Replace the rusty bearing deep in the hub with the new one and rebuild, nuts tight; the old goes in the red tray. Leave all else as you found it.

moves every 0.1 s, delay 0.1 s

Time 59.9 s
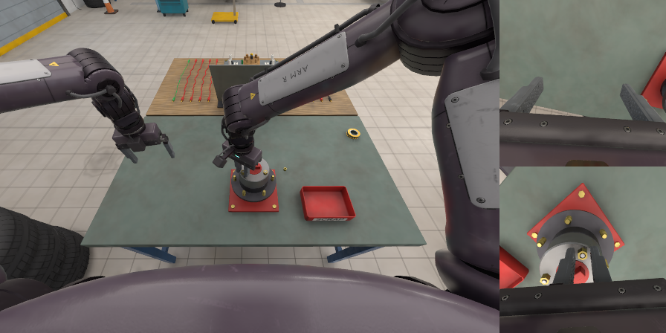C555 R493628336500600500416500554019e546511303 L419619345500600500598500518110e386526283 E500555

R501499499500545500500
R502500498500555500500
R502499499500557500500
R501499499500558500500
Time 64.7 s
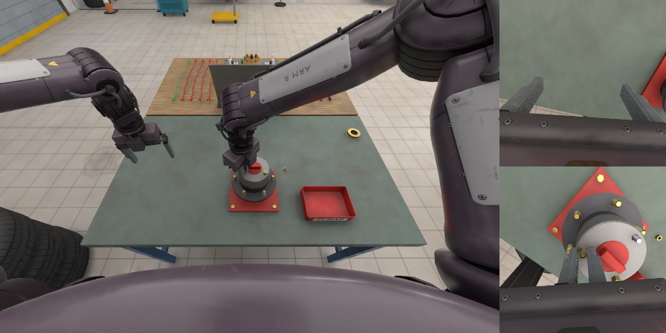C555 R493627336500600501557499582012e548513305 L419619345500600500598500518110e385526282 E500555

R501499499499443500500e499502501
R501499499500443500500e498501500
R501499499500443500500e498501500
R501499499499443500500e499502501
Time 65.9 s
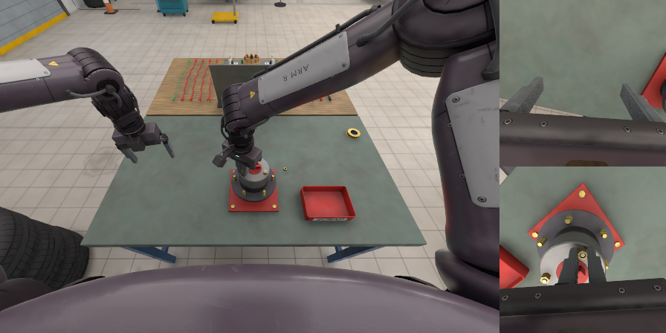C555 R493627336500600500416500554012e546511303 L419619345500600500598500518110e385526283 E500555

hold
R501499499500504500500
R501500498500524500500
R502500498500546500500
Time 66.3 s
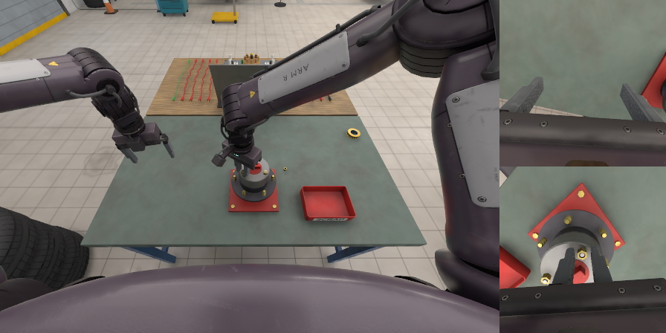C555 R493627337500600500420500560022e546511304 L419619345500600500598500518110e386526283 E500555

R502499499500555500500
R501499499501557500500
R501500498500557500500
R501500498500557500500
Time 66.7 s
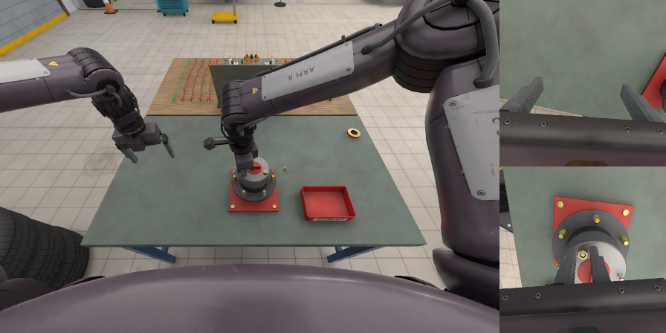C555 R493627336500600500491500600019e551518307 L419619345500600500598500518110e385526283 E500555

R501499499501557500500
R501499499501557500500
R501500499500558500500
R501500499500557500500
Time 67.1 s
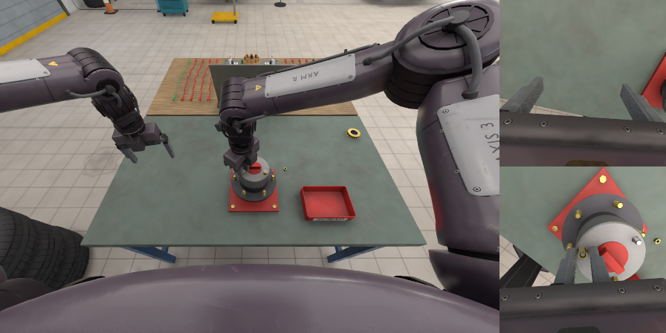C555 R493627336500600500570500571019e556525310 L419619345500600500598500518110e385526283 E500555

R501499499500557500500e502514504
R501499498500557500500
R501499498500557500500e499505501
R501500499500558500500e496499500
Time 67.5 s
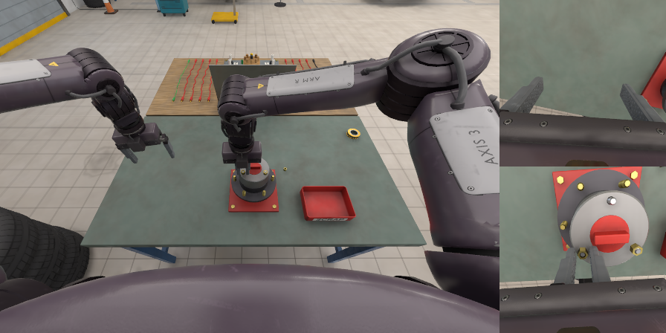C555 R493627336500600500600500492019e559532312 L419619345500600500598500518110e385526283 E500555

R501499499500557499500e497500500
R501499498500557500500e497500500
R501500499501557500500e498501500
R501499499501558500500e497499500
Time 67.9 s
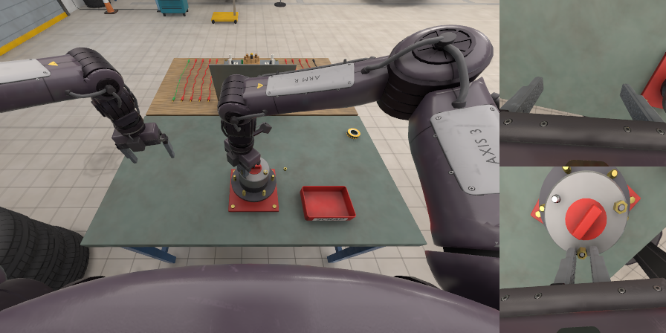C555 R493627336500600500558500419019e558531312 L419619345500600500598500518110e385526282 E500555

R501499498500558500500e497502501
R501499499500557500500e497503501
R501500499500557500500e498504501
R501500499500558500500e498501500
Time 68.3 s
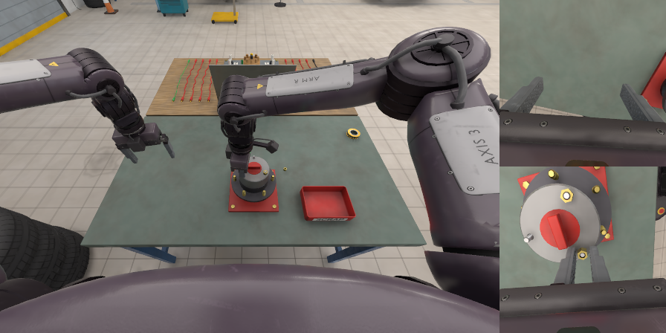C555 R493627336500600500475500403019e558532312 L418619345500600500598500518110e385526283 E500555

R501499499500558500500e498500500
R501499498500553500481e499503501
R501499498500533500500
hold
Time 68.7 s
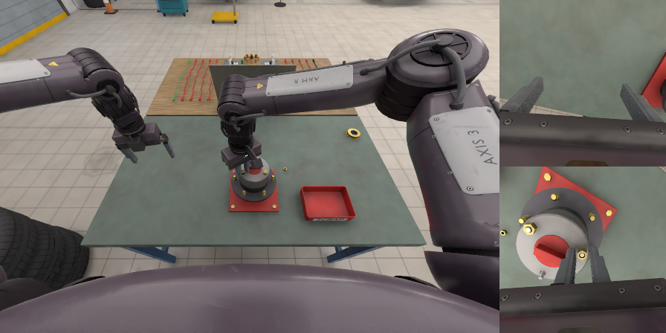C555 R493627336500600500413500451019e558532312 L419619345500600500598500518110e385526283 E500555

hold
hold
R501499499501500500500
R501499499501497500500
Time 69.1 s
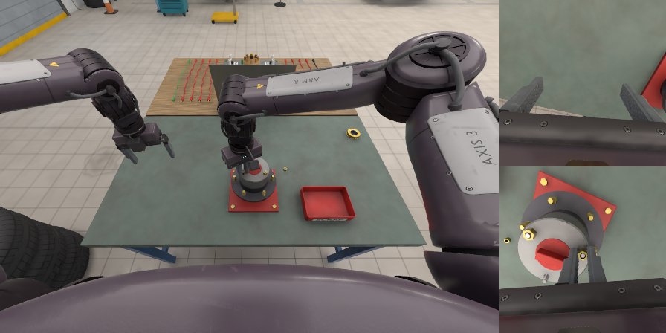C555 R493627336500600500411500454012e558533312 L418619345500600500598500518110e385526283 E500555

R501499499500477500500
R500499499500456500500e493487497
R500499499500447501500
R500498499500445500500
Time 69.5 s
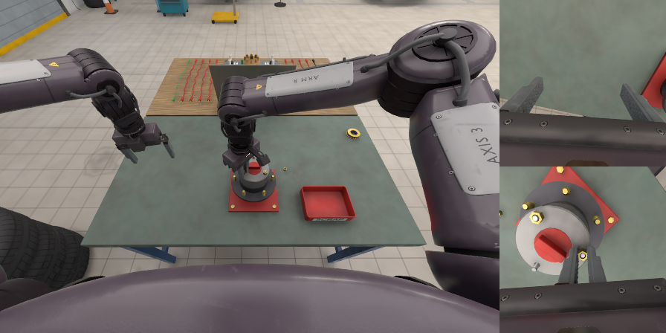C555 R493627336500600500440500420012e557530312 L418619345500600500598500518110e385526283 E500555

R500498499500444500500e491484495
R500498499500445501500
R500498499500445500500
R500498498500445500500e489484493
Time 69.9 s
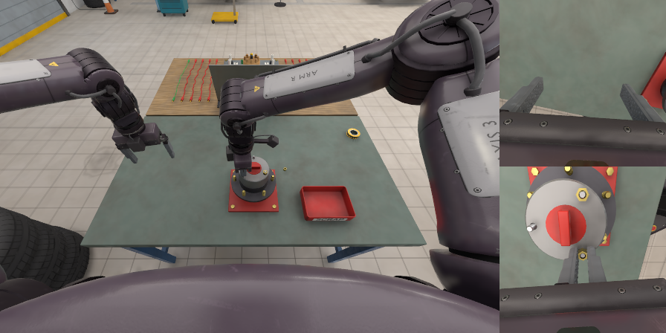C555 R493627336500600500519500402012e555523310 L418619345500600500598500518110e385526283 E500555

R500497498500445501500
R500497498499445500500
R500497498499445500500e487485492
R500497498500444501500
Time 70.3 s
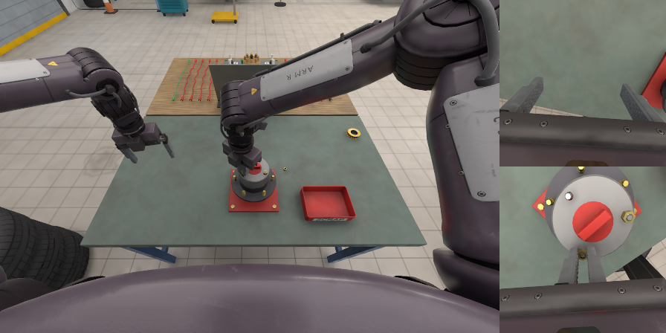C555 R493627336500600500586500448012e550516306 L418619345500600500598500518110e385526282 E500555

R501497498500445501500e493493496
R501496498500445500500e499500500
R501496498500445500500e500502501
R501496498499445500500e499501500
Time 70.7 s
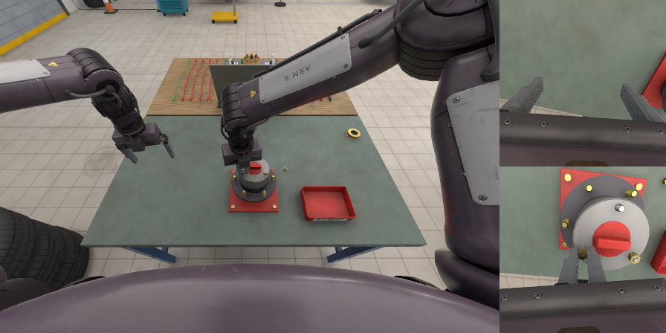C555 R493627336500600501595500530012e548513304 L419619345500600500598500518110e385526282 E500555

R501496498499445500500e498500500
R501496498500445500500e499500500
R502495498500445500500e500501500
R502495498499449500500e498499499
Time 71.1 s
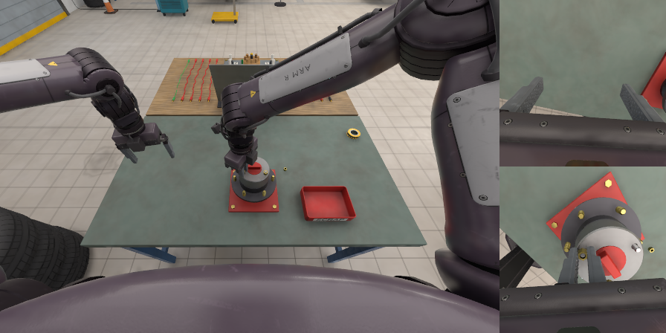C555 R493627336500600500542500591012e548512304 L419619345500600500598500518110e385526282 E500555

R502498499499468500500e496500500
R501501499500489500500
hold
hold
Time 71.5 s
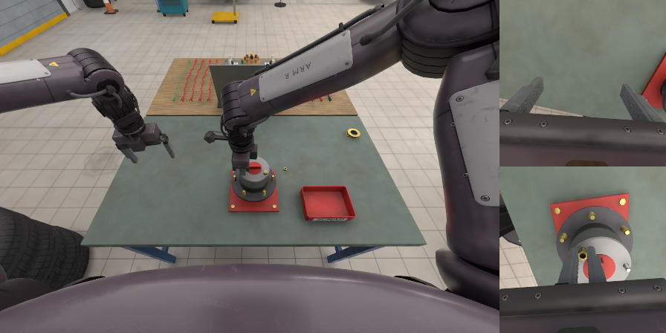C555 R493626336500600500504500600012e547512304 L419619345500600500598500518110e386526283 E500555

R502492498
R502484499500502500500
R506480500500511500500
R513481503500523500500
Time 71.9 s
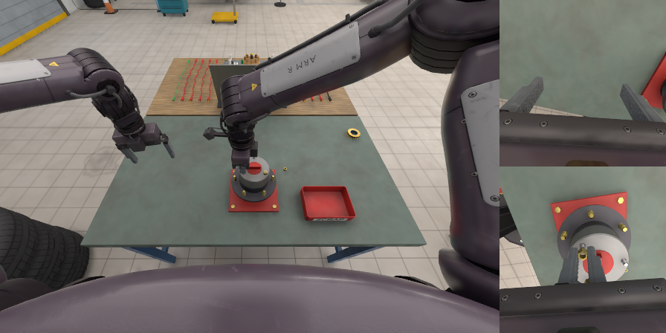C555 R493622337500600500507500600012e548510303 L419619345500600500598500518110e386526283 E500555

R528488509500537500500
R543497514500546500500
R551507517500547500500
R553515518500545500500e540524507
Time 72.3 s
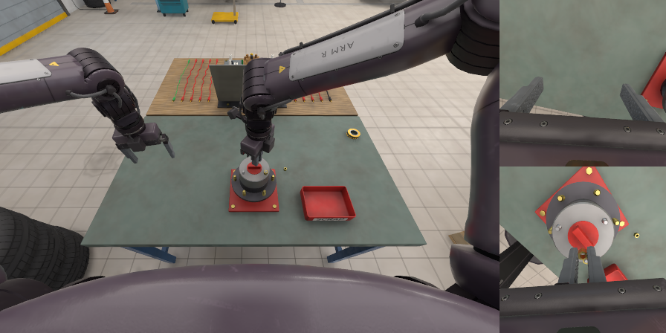C555 R507618342500600500561500579012e560510303 L419619345500600500598500518110e386526283 E500555

R551522517500543500500e539533508
R548528516500540500500e535536506
R545535514501538499500e526535505
R540540513501536499500e521540505
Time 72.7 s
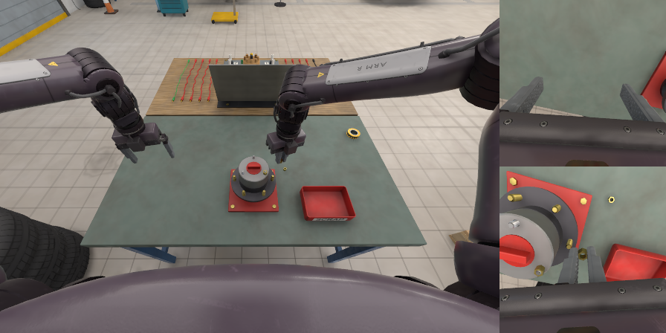C555 R528629349499600500596501526012e578522305 L418619345500600500598500518110e385526282 E500555

R533545511500533500500e515543505
R527550508500530500500
R519552505501526500500
R511550503501521500500
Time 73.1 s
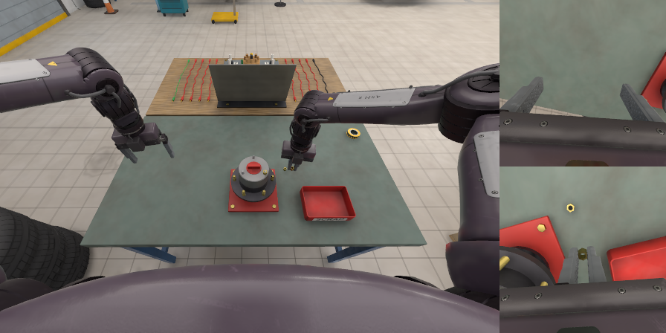C555 R542650354500600499597500478012e585539307 L418619345500600500598500518110e385526282 E500555

R505540501501513500500
R501528499501505500500
R500519498
R500512499500500500510
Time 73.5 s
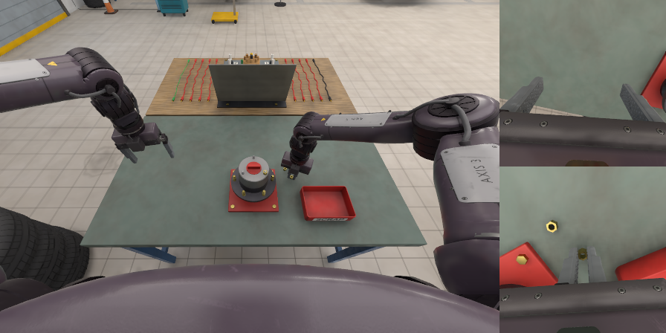C555 R544667355500600500592500461012e584552308 L418619345500600500598500518110e385526282 E500555

R500505499500500500507
R500501499
R501500499
hold
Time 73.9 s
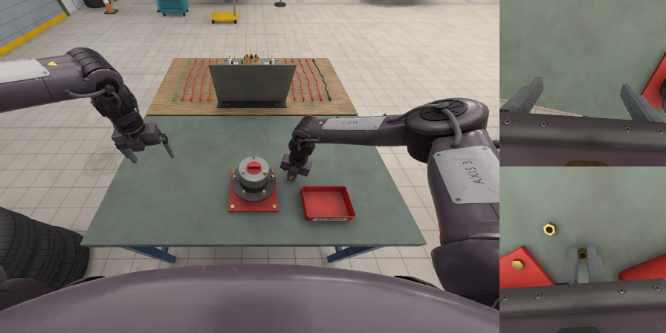C555 R544669355500600500592500461017e582554309 L418619345500600500598500518110e385526282 E500555

hold
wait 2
R500487499
R500473499500502500500
R497459497500512500500
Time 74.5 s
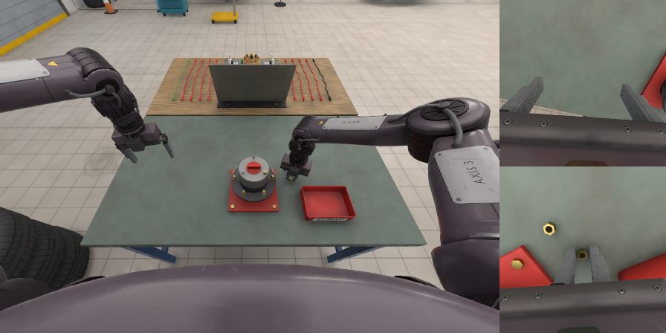C555 R544667355500600500592500461019e583553308 L418619345500600500598500518110e385526282 E500555

R492450493500524500500e508476496
R483447489500532500500
R476449485500536500500
R471453481500539500500e496485500
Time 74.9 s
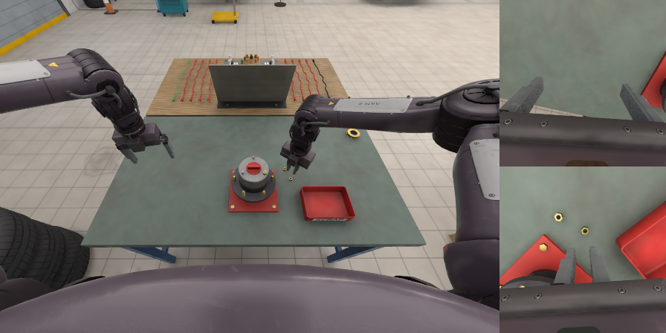C555 R539647353500600501576501435019e588544306 L418619345500600500598500518110e385526282 E500555

R467456480499542500500e487474502
R464461478499544500500e480474504
R463465477499546499500e477479505
R465473478500546500500e477477503
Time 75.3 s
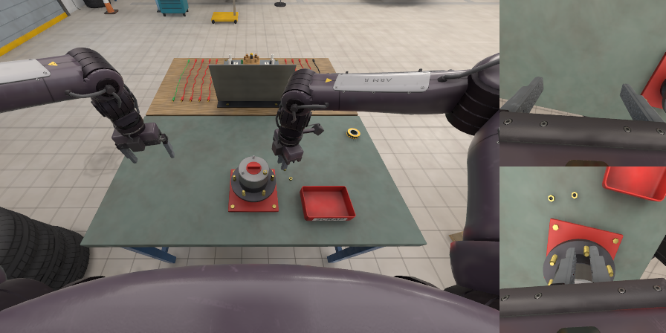C555 R525628344500600501523501403019e584533306 L418619345500600500598500518110e385526282 E500555

R470481482500545500500e476474501
R482491488499536500500e482486501
R492499493500525500500e492499502
R498502497500513501500
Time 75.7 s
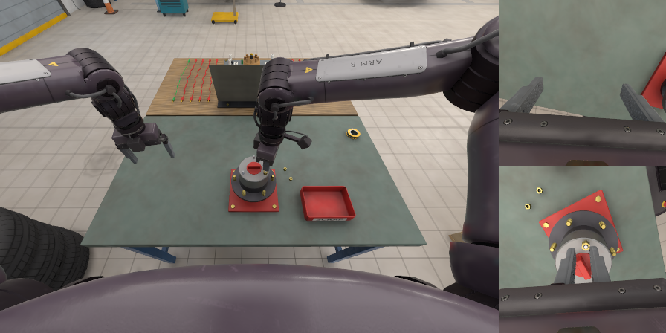C555 R512619337500600500461500408019e576524307 L418619345500600500598500518110e386526283 E500555

R501500499500504501500
R501499499
hold
hold
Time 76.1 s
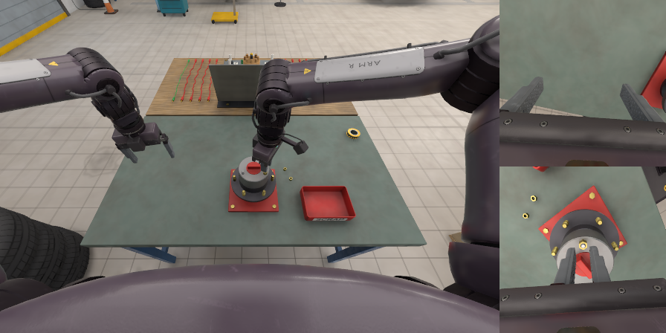C555 R511620337500600500450500413019e575525307 L418619345500600500598500518110e385526282 E500555

hold
R502510499
R502519499
R501519499
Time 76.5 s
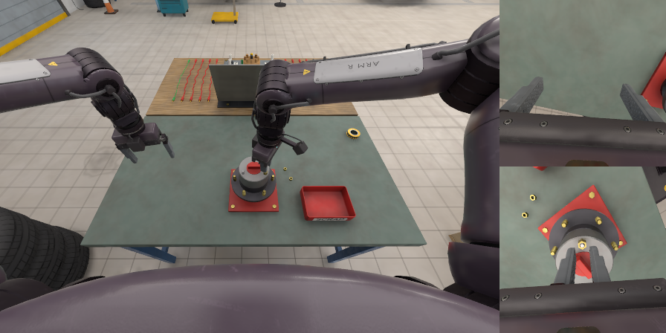C555 R512621337500600500450500413019e576526308 L418619345500600500598500518110e385526283 E500555

R501514499500501500500
R501507499
R501502499500500500500
hold
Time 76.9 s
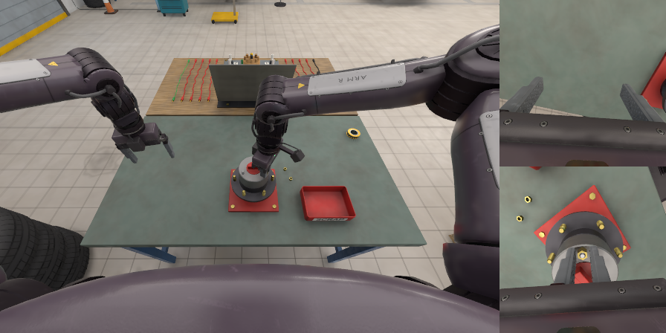C555 R511628336500600500450500414019e575530309 L418619345500600500598500518110e385526282 E500555

R501499498500500500481
hold
R501499499
hold
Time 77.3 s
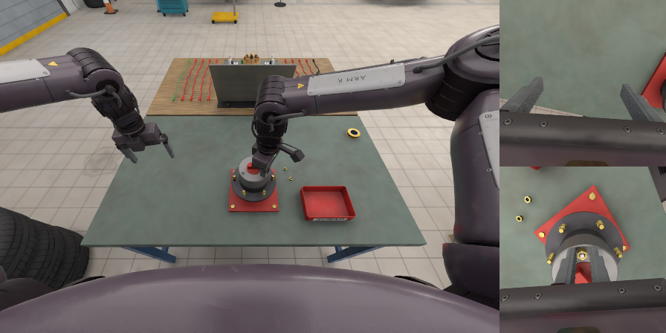C555 R512628337500600500450500414013e575530309 L418619345500600500598500518110e385526283 E500555

hold
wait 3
R501499499500476500500
R501499499500453500500e494487498
R501499499500445501500
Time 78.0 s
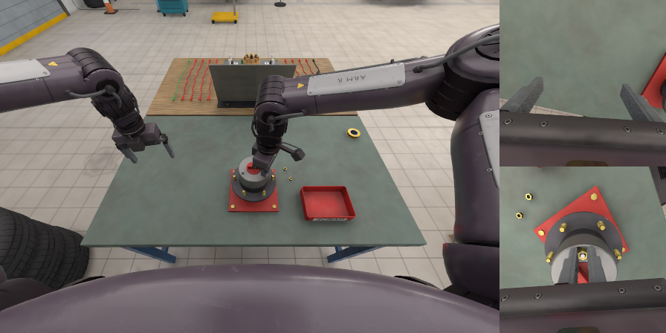C555 R511628336500600500463500407012e574529309 L418619345500600500598500518110e385526282 E500555

R501499499500445501500
R501499499500444500500e490486497
R501499499500444500500
R501499499500444500500
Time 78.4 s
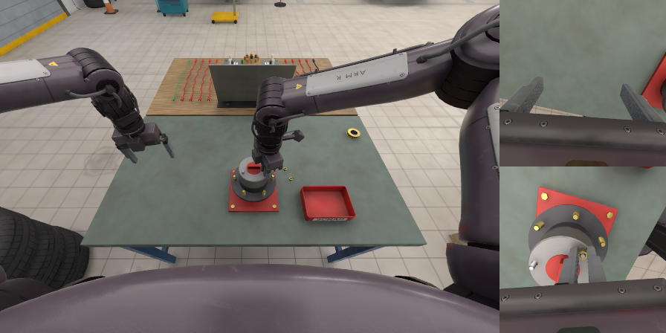C555 R511628337500600500544500410012e571522308 L418619345500600500598500518110e385526283 E500555

R501499499500445500500e489486496
R501499499500445500500e492491498
R501499499500444500500
R501499499499444500500e498501501
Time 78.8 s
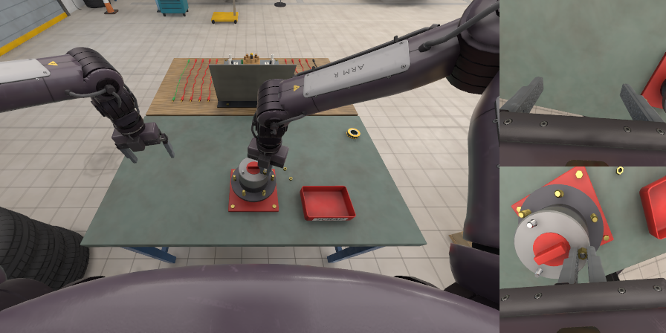C555 R512628337500600500596500474012e568517306 L418619345500600500598500518110e385526283 E500555

R501499499499444500500
R501499499500445501500e499501501
R501499499500445501500e501502501
R501499499500444501500e500503501
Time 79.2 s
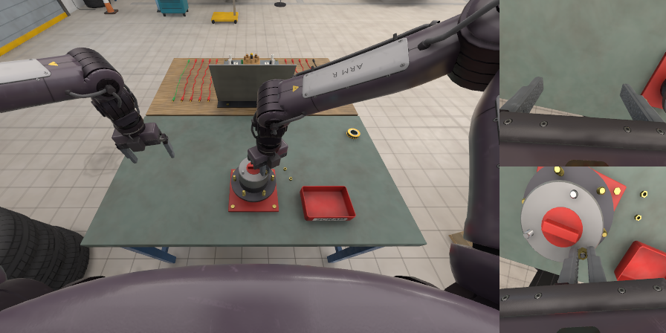C555 R512628337500600500583500555012e567516306 L418619345500600500598500518110e385526283 E500555

R501499499500444500500e500503501
R501499499500444500500e499504502
R501499499499444500500e498500501
R501499499499444500500e498501501
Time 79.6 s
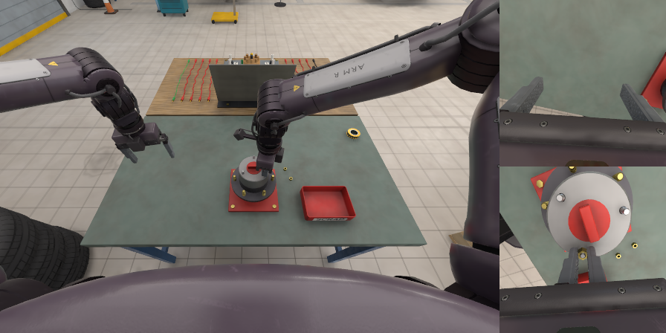C555 R512628337500600500514500599012e568517306 L418619345500600500598500518110e385526283 E500555

R501499499500444500500
R501499499500445500500
R501499499499448500500
R501499499500468500500
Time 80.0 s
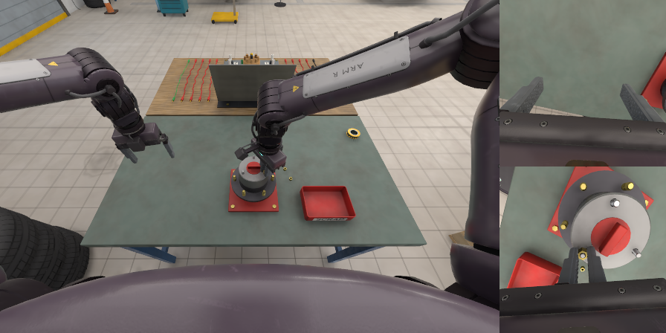C555 R511628337500600500435500576012e566514305 L418619345500600500598500518110e385526283 E500555

R501499499500489500500
hold
hold
R501499499500500500510
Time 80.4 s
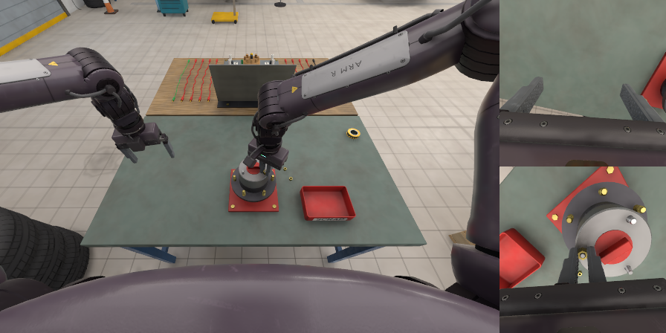C555 R512628337500600500416500554012e564512304 L418619345500600500598500518110e385526283 E500555

R501499499500500500507
hold
hold
R501500498500504500500
R501500498500524500500
